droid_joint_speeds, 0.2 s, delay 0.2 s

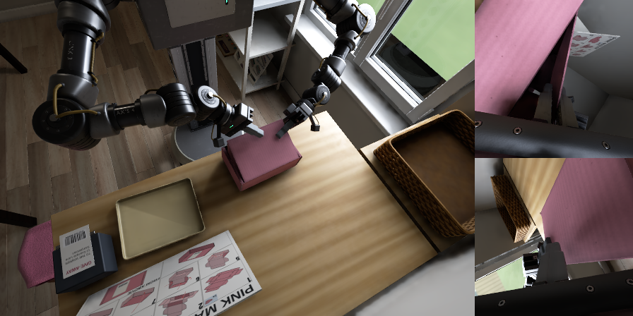R joints 71 29 -88 119 -32 -34 0, 498 31 145, 40 72 -58, -27 -51 -82, 0. L joints 49 51 -87 107 6 12 -16, 512 106 107, 37 -92 -13, 35 2 93, 8. Torso joints 733. Base. Camera 796 -209 720, -38 22 -90, 42 91 4

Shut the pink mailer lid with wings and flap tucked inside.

[0.00, 0.01, 0.00, 0.00, 0.00, 0.00, 0.00, 1.00, 0.00, 0.00, 0.00, 0.00, 0.00, -0.01, 0.00, 0.84, 0.000, 0.000, 0.000, 0.00]
